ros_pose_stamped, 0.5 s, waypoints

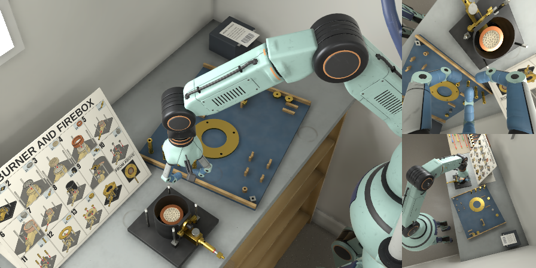R 441 342 148, 0 -5 -100, 93 38 -2, 27, tips 0 -23 132, 18 10 131, -17 10 131. Base. Camera -48 901 1229, 39 -49 -78, -79 -61 0
pose: {position: {x: 0.4410, y: 0.3419, z: 0.1478}, orientation: {x: 0.557, y: 0.830, z: -0.022, w: 0.014}}
gripper: {position: 0.0267}
thumb: {thumb_x: 0.0000, thumb_y: -0.0229, thumb_z: 0.1319}
index: {index_x: 0.0182, index_y: 0.0104, index_z: 0.1314}
middle: {middle_x: -0.0175, middle_y: 0.0102, middle_z: 0.1312}
base: {forward: 0.0000, left: 0.0000, turn_left: 0.000}

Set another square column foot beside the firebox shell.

pose: {position: {x: 0.5215, y: 0.2218, z: 0.1478}, orientation: {x: 0.762, y: 0.647, z: -0.010, w: 0.015}}
gripper: {position: 0.0275}
thumb: {thumb_x: 0.0000, thumb_y: -0.0217, thumb_z: 0.1322}
index: {index_x: 0.0180, index_y: 0.0108, index_z: 0.1322}
middle: {middle_x: -0.0192, middle_y: 0.0111, middle_z: 0.1331}
